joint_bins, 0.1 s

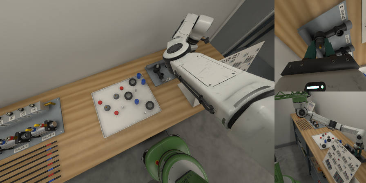R joints 10 57 67 54 -51 -87 -128, 783 -386 80, 0 0 -100, -94 34 0, 31. Torso joints 593. Base. Head -28 68. Camera 493 168 628, 33 -18 -93, -47 -88 0

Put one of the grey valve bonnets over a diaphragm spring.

128 128 128 128 128 128 128 116 128 128 128 128 128 128
